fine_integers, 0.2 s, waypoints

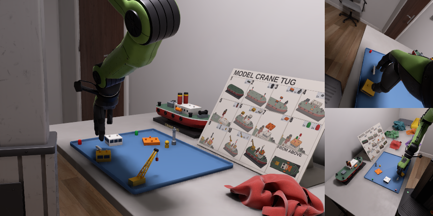R 176 -248 81, -2 2 -100, 100 -1 -2, 46, tips 15 16 124, 23 77 125, 6 77 125, -10 40 66. Base. Camera -879 -172 397, 95 -24 -22, -24 -97 2
17630,-24791,8090,-22111,-21912,84,4558,1476,1646,12404,2347,7685,12537,609,7724,12528,-992,4036,6553,0,0,0

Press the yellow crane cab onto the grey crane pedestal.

17575,-24744,8133,-22134,-21940,35,4552,1436,1607,12404,2342,7616,12548,538,7714,12520,-996,4096,6508,-1645,26,-328
